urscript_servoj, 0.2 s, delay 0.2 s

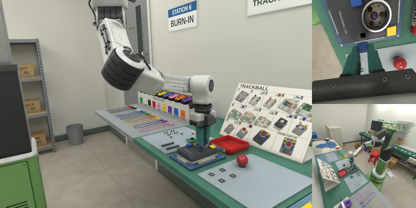R joints 111 66 -124 124 50 -79 114, 571 -271 93, 0 -1 -100, 100 1 0, 20. Torso joints 579. Base. Camera 15 -918 440, 47 86 -22, 87 -49 -5
servoj([1.9336, 1.1459, -2.1650, 2.1655, 0.8707, -1.3778, 1.9919])
rq_move(202)
set_torso([0.579])
set_base([0.000, 0.000, 0.0000])

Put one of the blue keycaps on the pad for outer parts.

servoj([1.9230, 1.1966, -2.0889, 1.9446, 1.0049, -1.2693, 1.7676])
rq_move(229)
set_base([0.000, 0.000, -0.0001])
